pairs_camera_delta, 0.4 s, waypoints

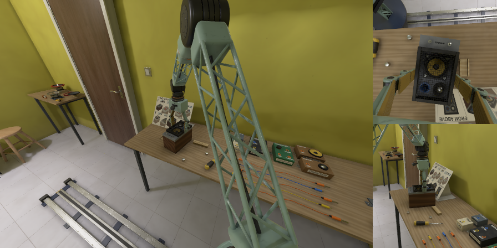R -58 27 1008, 0 84 54, -80 -32 51, 127. Base. Head -24 32. Camera 722, 0 -84 -54

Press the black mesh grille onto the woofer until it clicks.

position x=+0 y=+13 z=+7 rotation rx=+0.0 ry=+0.1 rz=+0.0 grip=-10 | base forward=+0 left=+0 turn_left=+0.0
